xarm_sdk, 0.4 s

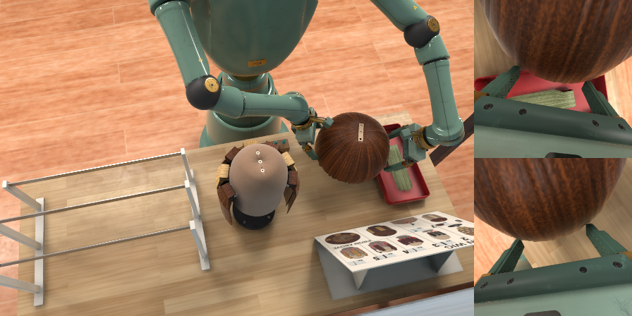R 388 155 83, 18 45 -88, 92 -38 -1, 110. L 478 375 85, -18 -45 -88, -93 38 0, 110. Base. Camera 920 -231 1205, -42 9 -90, 20 98 0
right.set_servo_cartesian([387.7, 154.5, 83.0, -179.7, -28.8, 67.4])
right.set_gripper_position(850)
left.set_servo_cartesian([478.4, 374.6, 85.4, -179.7, -28.9, -112.4])
left.set_gripper_position(850)
base.move(0.0, 0.0, 0.0)

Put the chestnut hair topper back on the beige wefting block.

right.set_servo_cartesian([390.5, 161.2, 92.2, -179.8, -29.6, 67.6])
left.set_servo_cartesian([476.2, 366.7, 91.1, -179.6, -29.7, -113.0])
base.move(0.2, 0.2, 0.0)
